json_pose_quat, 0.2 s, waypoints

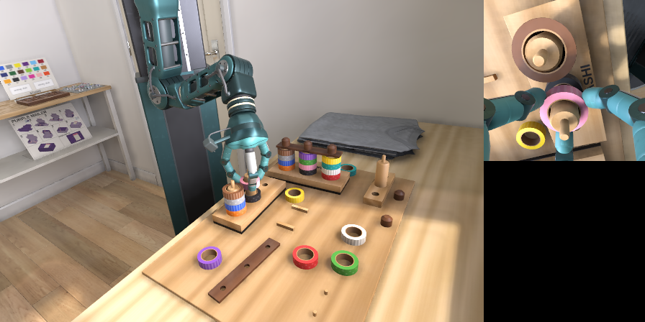R 312 97 83, 0 0 -100, -99 13 0, 40, tips 0 -29 152, 24 14 152, -24 14 152. Base. Camera 893 -65 436, -87 22 -45, 29 95 -10
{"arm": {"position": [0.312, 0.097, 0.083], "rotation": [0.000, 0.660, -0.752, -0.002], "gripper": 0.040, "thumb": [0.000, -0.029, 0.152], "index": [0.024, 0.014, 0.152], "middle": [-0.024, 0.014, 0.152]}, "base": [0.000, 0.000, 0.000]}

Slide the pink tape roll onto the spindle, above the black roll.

{"arm": {"position": [0.312, 0.097, 0.065], "rotation": [-0.002, 0.659, -0.752, 0.000], "gripper": 0.026, "thumb": [0.000, -0.028, 0.151], "index": [0.023, 0.013, 0.151], "middle": [-0.023, 0.013, 0.152]}, "base": [0.000, 0.000, 0.001]}
